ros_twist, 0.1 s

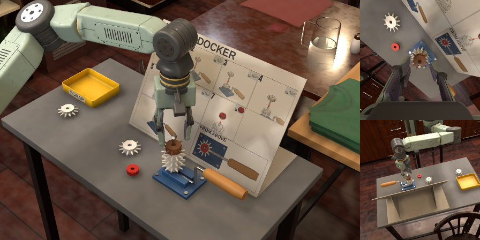R 572 -344 962, 0 0 -100, 63 -77 0, 47. Camera -169 -798 1723, 66 39 -64, 52 -85 1

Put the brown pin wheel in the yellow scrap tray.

twist: {linear: {x: 0.006, y: 0.002, z: -0.052}, angular: {x: 0.00, y: 0.00, z: 0.00}}
gripper: {position: 0.047}
